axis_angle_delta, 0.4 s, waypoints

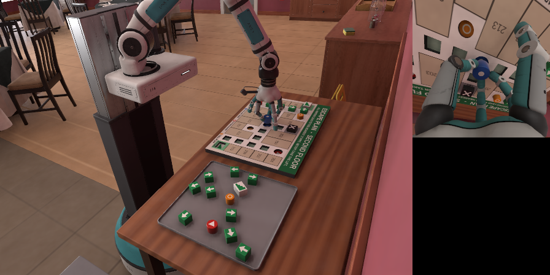R 454 300 60, 0 3 -100, 40 91 2, 31, tips 0 -23 147, 89 -29 145, 13 20 146, -14 19 147, -89 -29 145. Base. Camera 956 -676 689, -55 63 -55, 78 61 -9

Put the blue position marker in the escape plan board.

position: -0.1 0.1 -1.5; rotation: -0.87 -0.46 -0.16 0.4; gripper: 1.6; thumb: 0.0 1.0 -0.5; index: 0.1 0.0 0.0; middle: -0.5 -0.7 -0.4; ring: 0.7 -1.1 -0.6; little: 0.0 0.0 0.0
base: 0.0 0.0 0.0
